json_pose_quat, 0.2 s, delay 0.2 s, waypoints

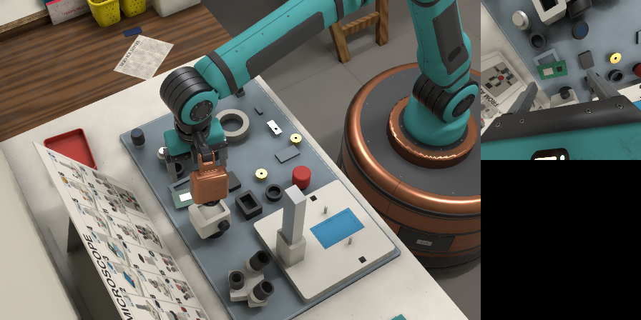R 845 26 102, 0 1 -100, -98 21 1, 96. Camera 1164 743 1183, -30 -51 -80, -85 53 -2
{"arm": {"position": [0.845, 0.026, 0.102], "rotation": [0.001, -0.628, 0.779, 0.004], "gripper": 0.096}}

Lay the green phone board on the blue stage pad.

{"arm": {"position": [0.869, 0.024, 0.057], "rotation": [0.003, -0.631, 0.776, 0.000]}}
